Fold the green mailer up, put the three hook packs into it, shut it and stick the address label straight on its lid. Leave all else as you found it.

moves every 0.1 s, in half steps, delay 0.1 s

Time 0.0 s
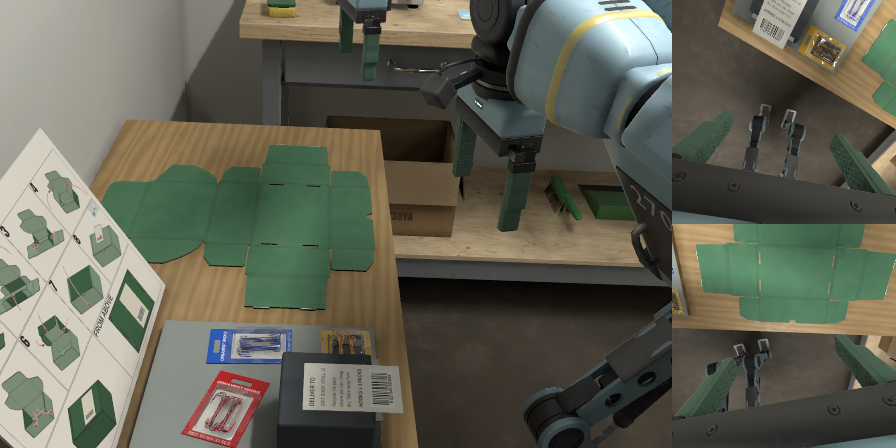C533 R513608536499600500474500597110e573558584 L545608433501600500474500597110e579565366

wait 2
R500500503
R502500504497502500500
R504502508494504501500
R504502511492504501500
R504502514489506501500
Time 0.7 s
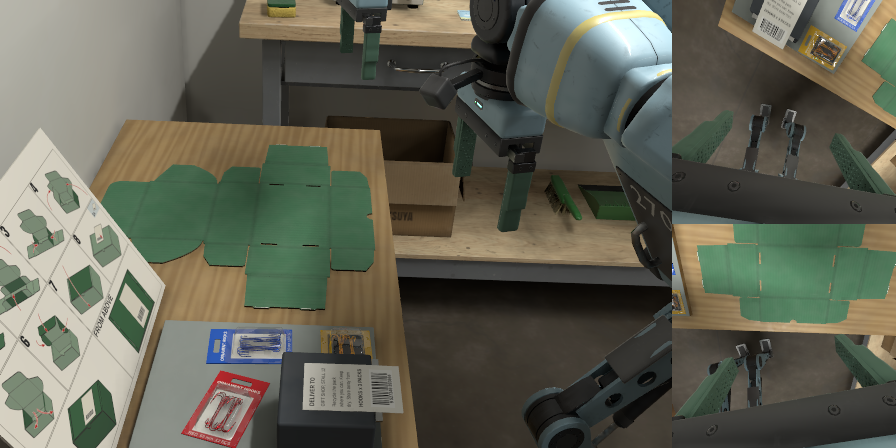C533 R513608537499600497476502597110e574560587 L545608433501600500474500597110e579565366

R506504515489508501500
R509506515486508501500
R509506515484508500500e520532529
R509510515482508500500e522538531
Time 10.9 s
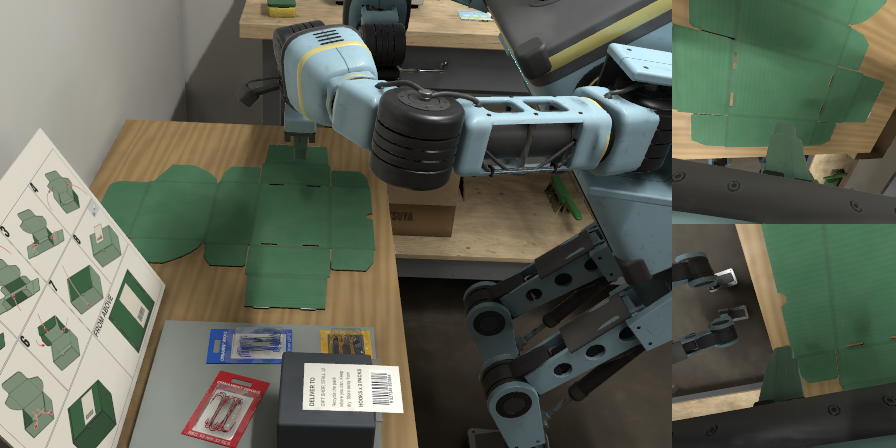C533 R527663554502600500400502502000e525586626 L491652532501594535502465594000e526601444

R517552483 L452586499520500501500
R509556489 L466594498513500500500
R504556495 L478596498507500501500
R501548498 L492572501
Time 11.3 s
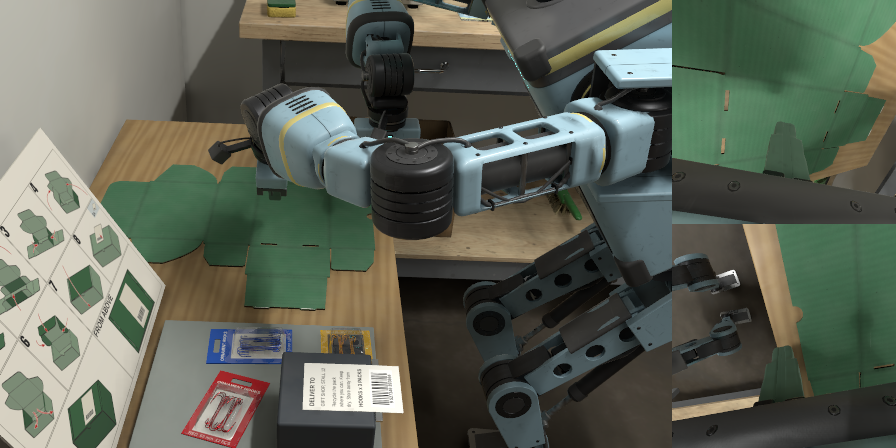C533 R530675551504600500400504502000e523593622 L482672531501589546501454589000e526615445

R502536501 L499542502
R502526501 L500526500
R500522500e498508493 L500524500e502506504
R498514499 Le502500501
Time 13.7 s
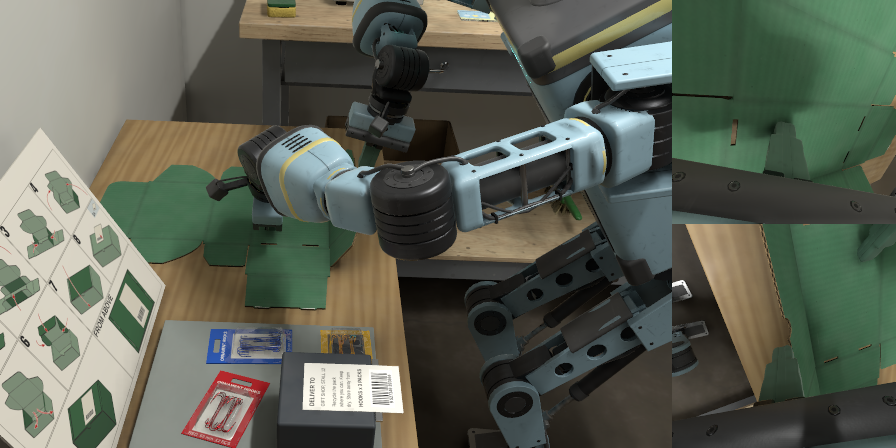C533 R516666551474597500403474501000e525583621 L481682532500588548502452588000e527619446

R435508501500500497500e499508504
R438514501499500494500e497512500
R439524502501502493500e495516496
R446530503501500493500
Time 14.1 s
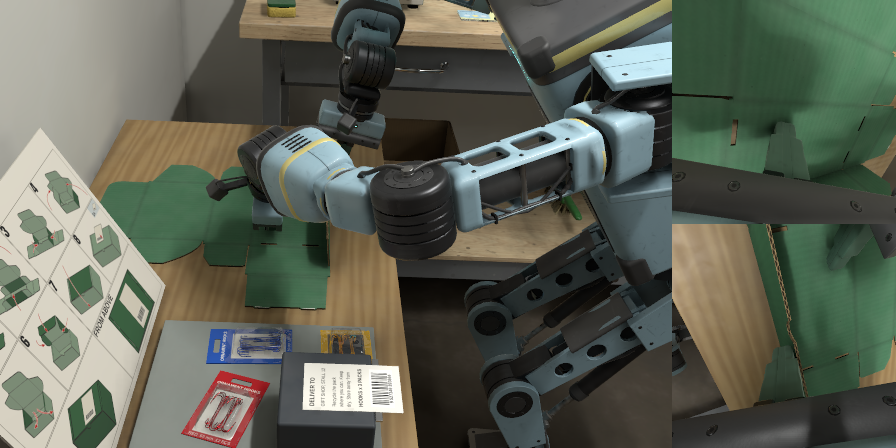C533 R504667551478598500402478502000e524586621 L481682532500588548502452588000e527619446

R452534502501500493500
R462534502499500494500
R473532501499500494500
R483524502
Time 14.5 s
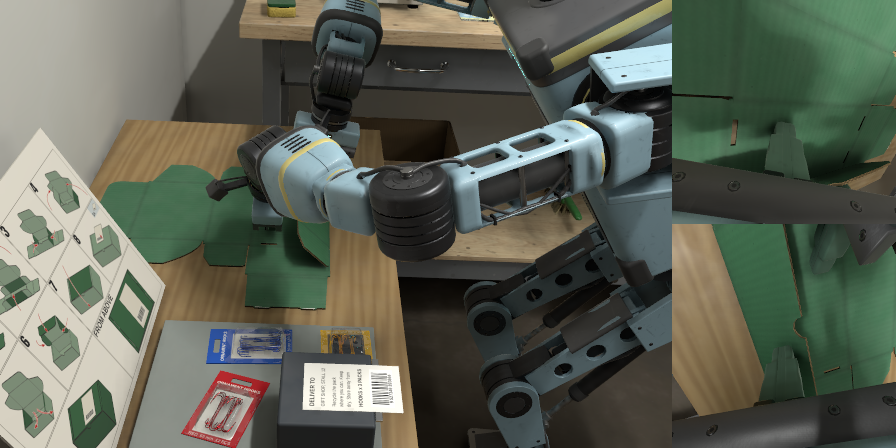C533 R496672551482598500402482501000e523591620 L481682532500588548502452588000e527619446

R493514502
R509496502
R530476501501500496500
R548468501500500490500e507474511
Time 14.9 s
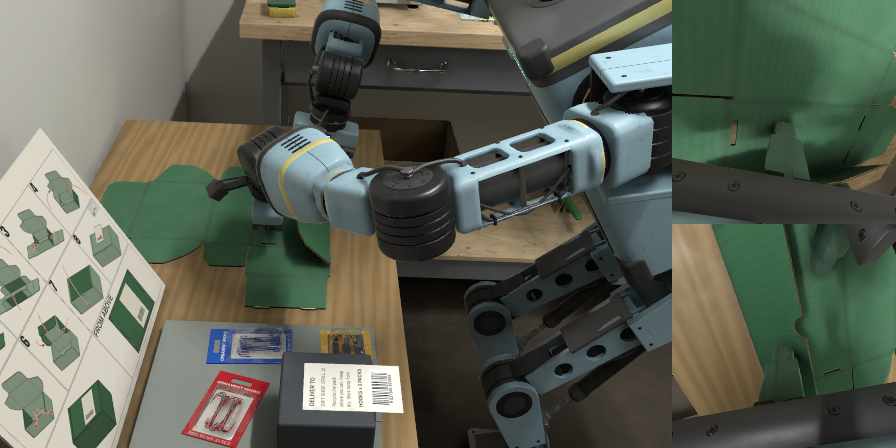C533 R499670551483599500402483501000e523589621 L481682532501588548502452588000e527619446

R558470501500500487500e508472509
R564480501499500486500
R565490499499504486500
R542478499496514492500
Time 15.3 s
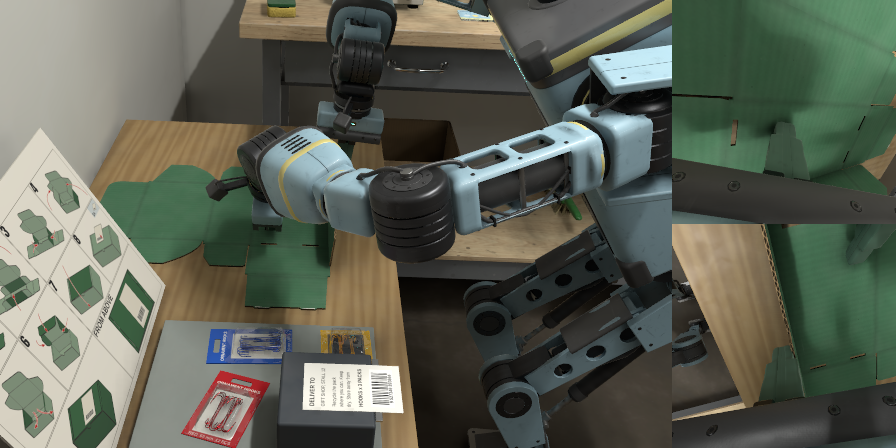C533 R513665551492600500400492503000e525586623 L481682532501588548502452588000e526620445

R519470502491524498500
R503474513489532501500
R495486525487532503500
R493496533489532504500
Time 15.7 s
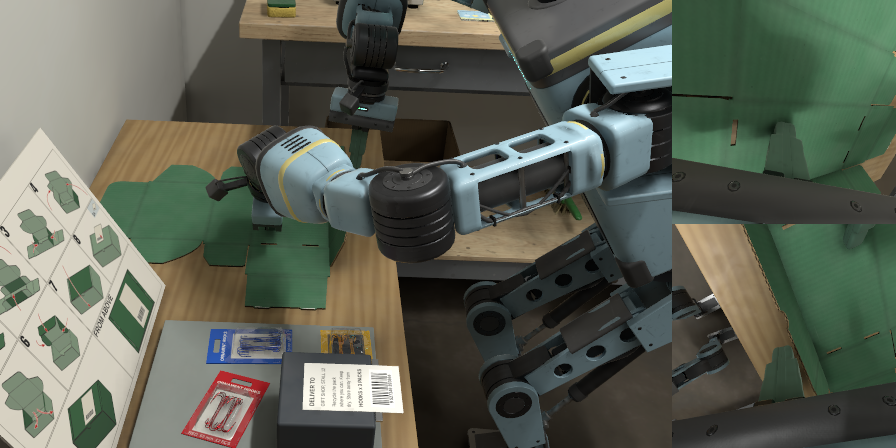C533 R516660553490599494403492524000e527583630 L481682532501588548502452588000e527620445

R494504539490532502500e519494549
R493508541490532502500
R491508542489532504500
R493508543489532504500
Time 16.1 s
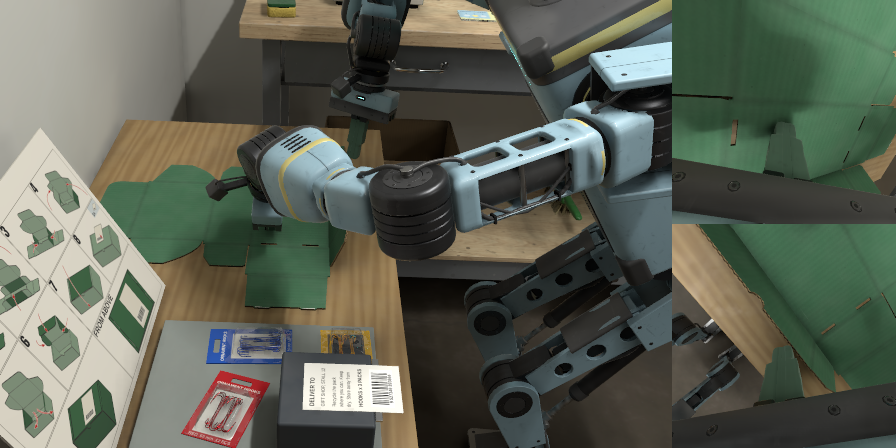C533 R515661562485598489412492547000e532583640 L481682532501588548502452588000e527619446

R495506545487532503500
R500506541489532501500
R506506541490532502500
R511506537490532502500
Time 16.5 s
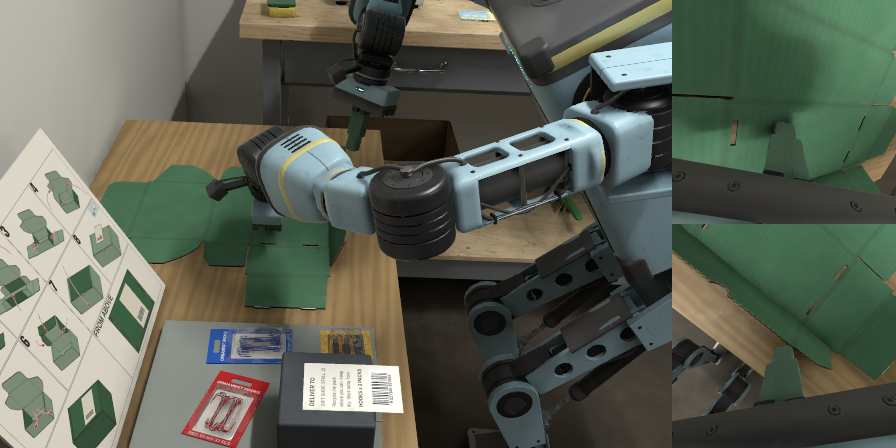C533 R516661571480597485426495567000e538586652 L481682532501588548502452588000e527619446

R516504537489532504500
R519504536489532504500e534506538
R519504534490530502500
R511502522494520501500
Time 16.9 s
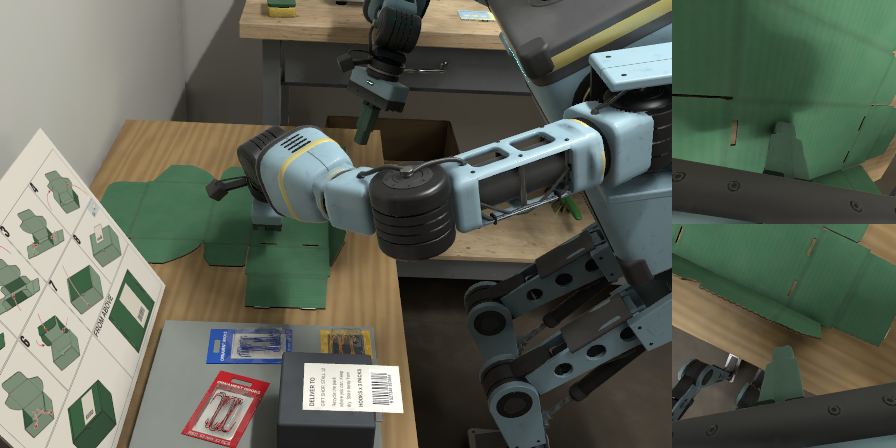C533 R520662578473595483444499583000e545588661 L481682532501588548502452588000e527619446

hold
R496502499500500500500
hold
hold
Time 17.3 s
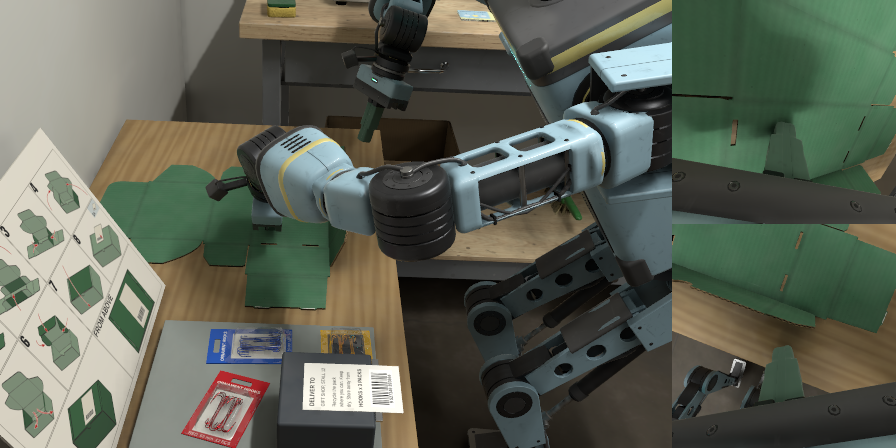C533 R521662579472594483446499584000e546588662 L481682532501588548502452588000e527619446

R496504502
hold
R486520501501500498500
R469552500501500496500
R460578498
R460586501500498497500e478544482
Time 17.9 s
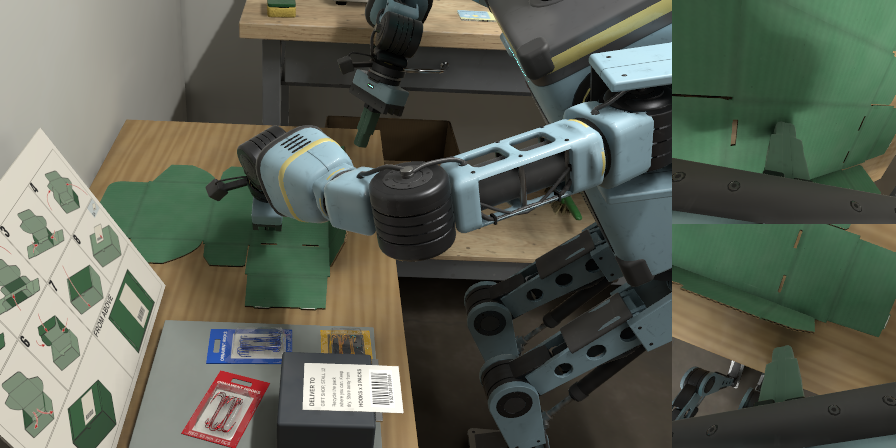C533 R517669579474595483446500584000e543594660 L481682532501588548502452588000e527619446

R463566501497504495500e485528487
R462528502493514489500
R458504501491520485500
R454492499491522482500
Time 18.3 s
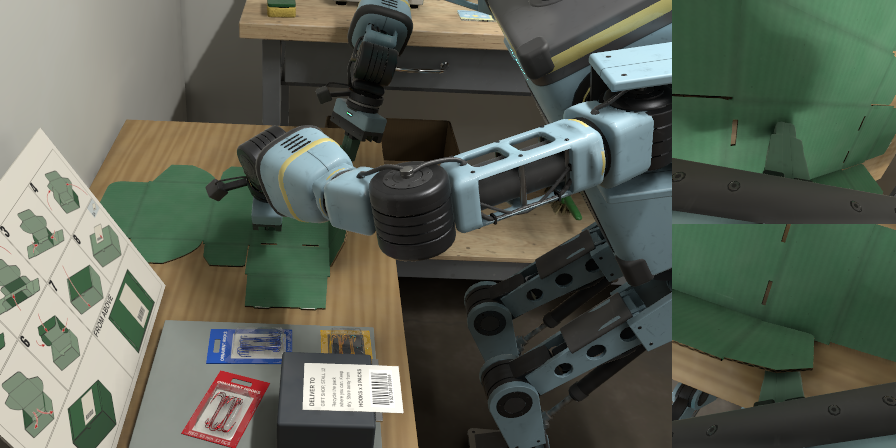C533 R510679580478596482452505587000e541597658 L481682532501588548502452588000e527619446

R455492495491524482500
R458492489491524482500
R462494480493524484500
R464496471493524484500
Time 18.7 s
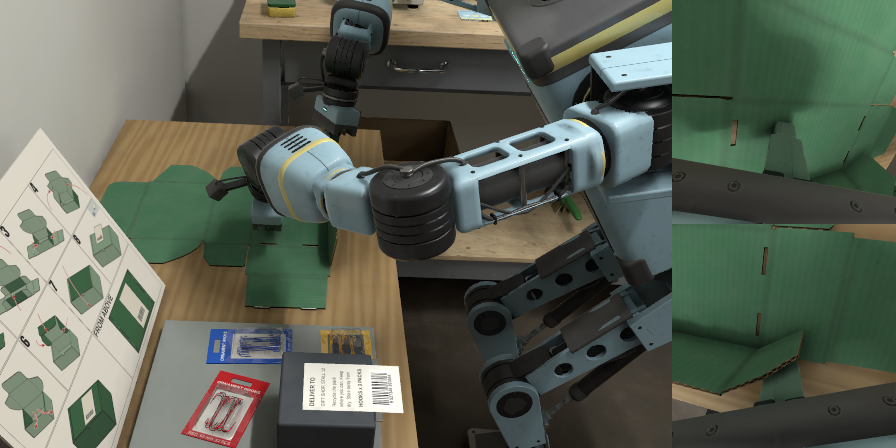C533 R502677578487597479469516594000e538598654 L481682532500588548502452588000e527619446

R469498462493524484500
R477500458495524483500e475502464
R489504457495524483500e476498463
R497506459495524483500e481502469
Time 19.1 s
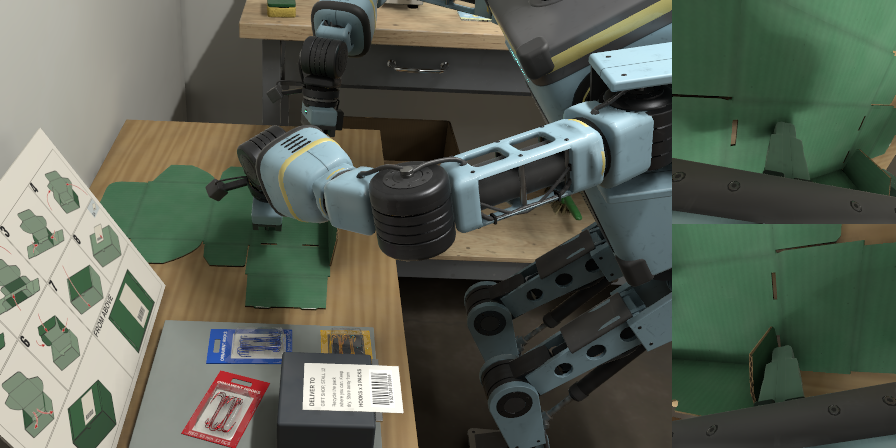C533 R497676570495597476488523597000e532599647 L481682532501588548502452588000e527619446

R507510459496520486500
R518512463
R524514468
R528516479
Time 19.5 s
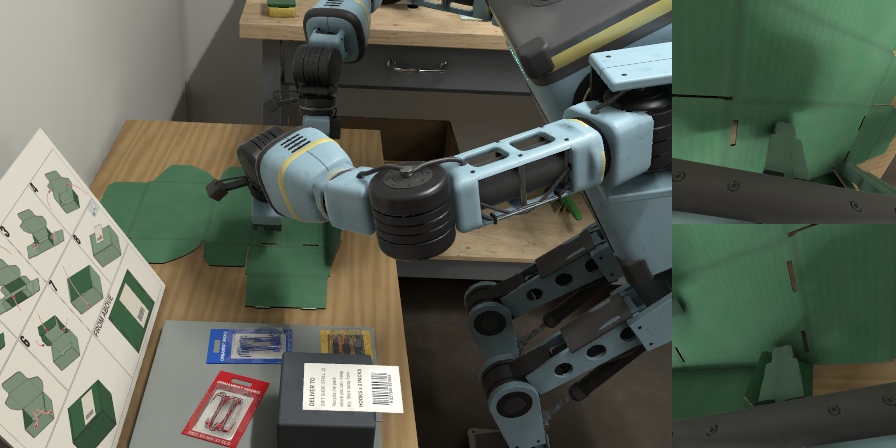C533 R500678561500597474501526597000e529600642 L481682532501588548502452588000e527619446

R520514491
R508508496
R498492506
R483462517
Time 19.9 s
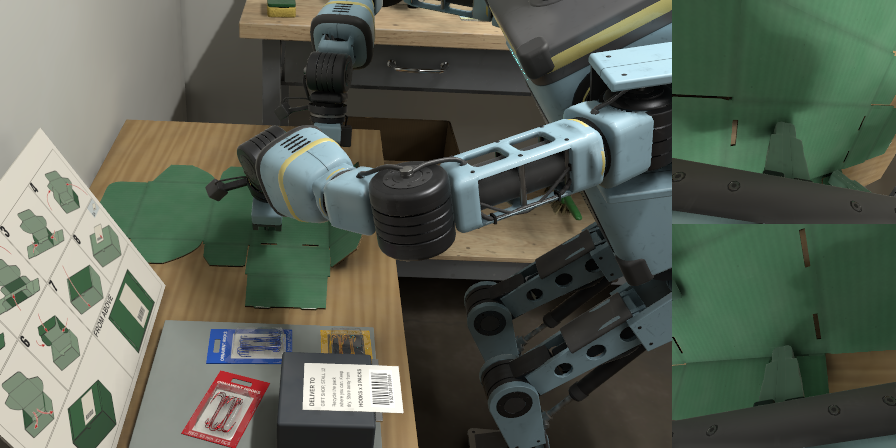C533 R503679560499597474501526597000e530600642 L481682532501588548502452588000e527619446

R476440532
R482438544e523462535
R497444552e530464542
R513448554
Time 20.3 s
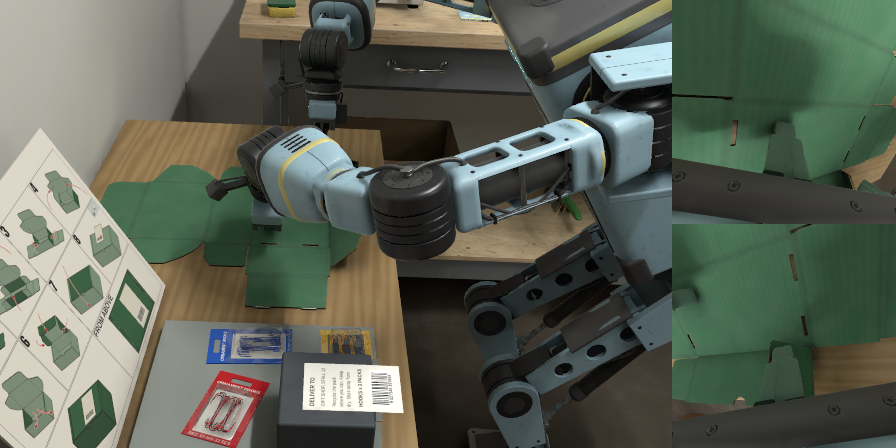C533 R500667567499597474501526597000e534593649 L481682532501588548502452588000e527619446

R504454555507500498500
R473458555517500498500
R438480550524500499500
R416510543524500499500
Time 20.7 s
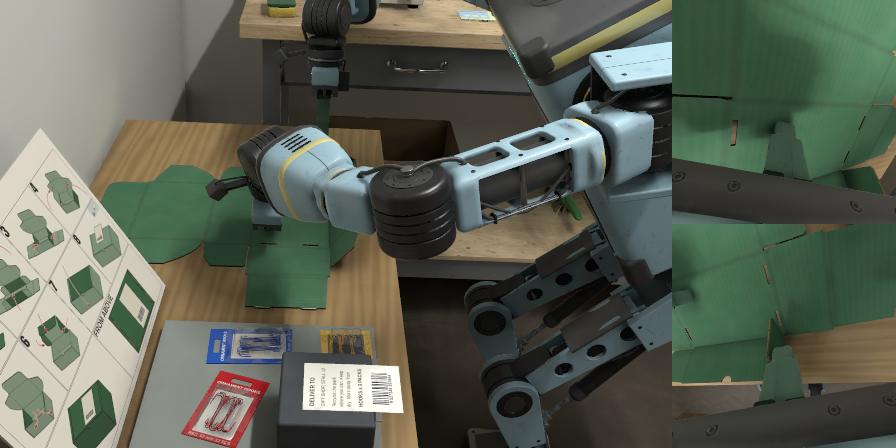C533 R499657579499598482501518598000e537589652 L481682532500588548502452588000e527619446

R406528539524500499500e465504448
R404536538521500499500e463510444
R404542532518500500500e466518441
R407550525516500500500e465532438
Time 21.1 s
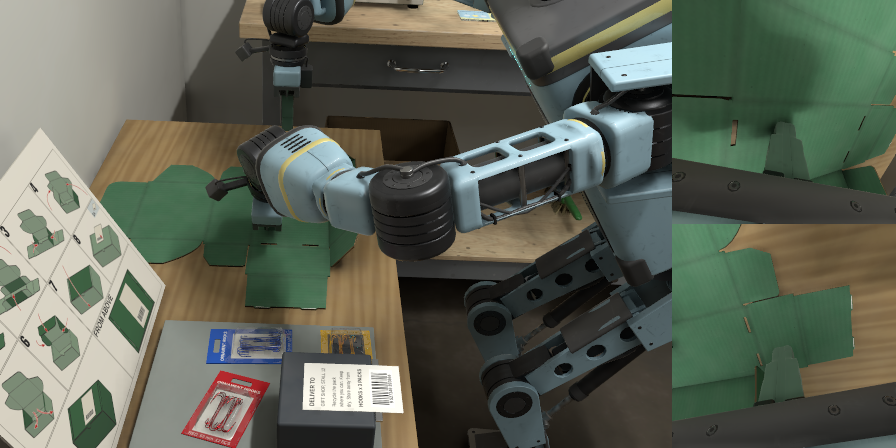C533 R480662587500600498501502600000e530591641 L481682532501588548502452588000e527619446

R419564514510500500500e467540437
R437580505
R458576501
R480562502502500501500
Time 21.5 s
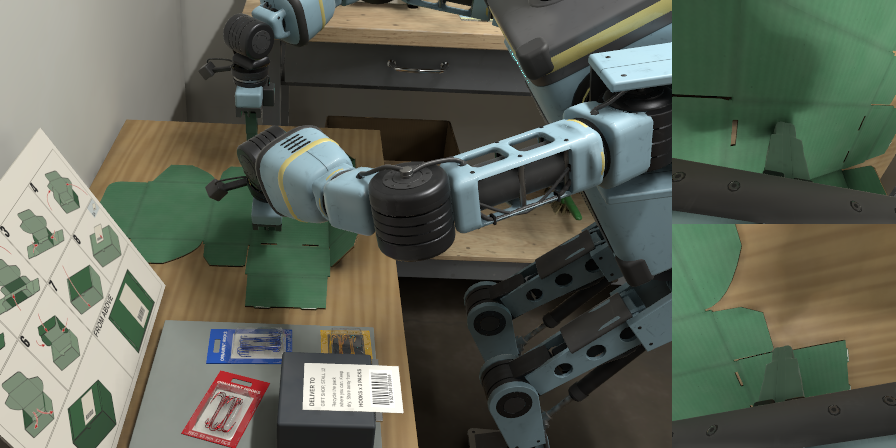C533 R465675590501600503501497600000e524601630 L481682532501588548502452588000e527619446

R492538501
R496530499
R496524499
hold
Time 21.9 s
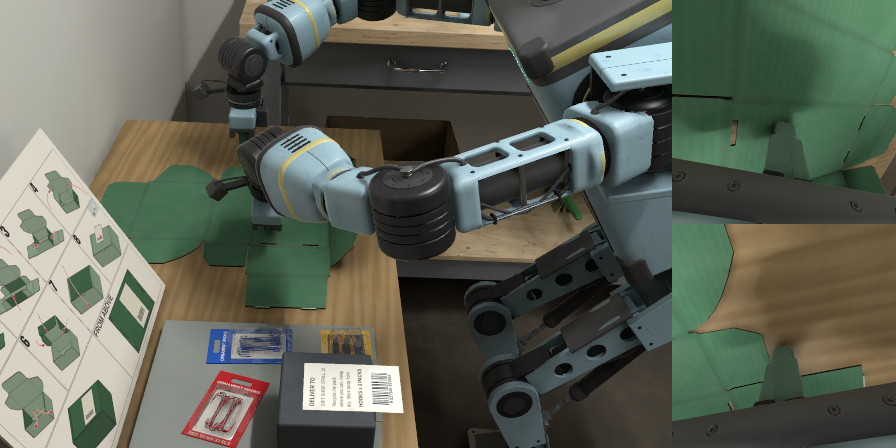C533 R464682590500600504501496600000e524604628 L481682532500588548502452588000e527619446

hold
R494512492
R490510484
R489512478
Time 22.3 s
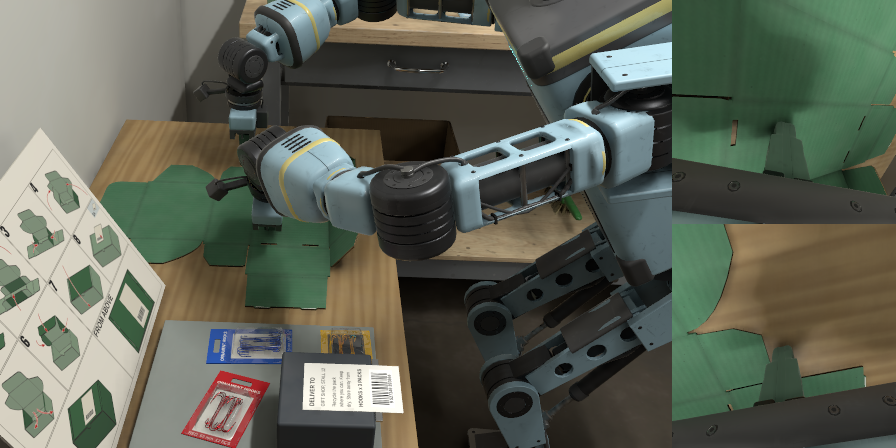C533 R464682590500600504501496600000e524604627 L481682532500588548502452588000e527619446

R492512481
R496510486494498501500
R496506489489498501500
R496502489478500498500
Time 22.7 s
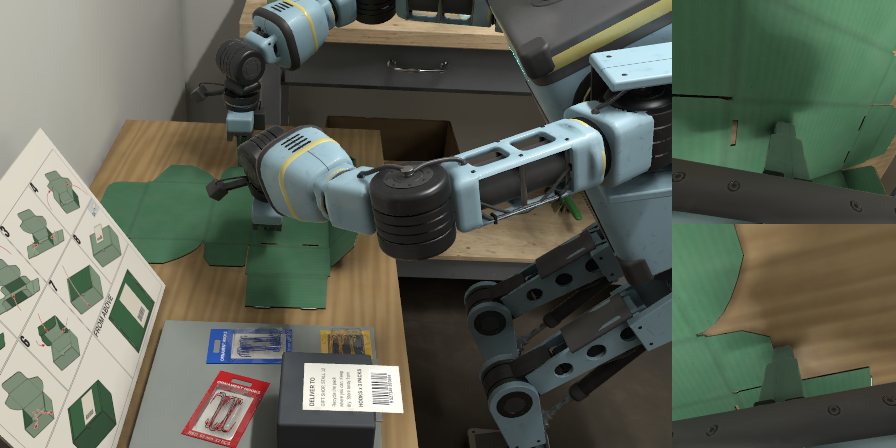C533 R463682588500600503501497600000e524605627 L481682532500588548502452588000e527619446

R497494487470500499500
R497486485464500499500e514504540
R497478482466500501500
R496472476476498501500
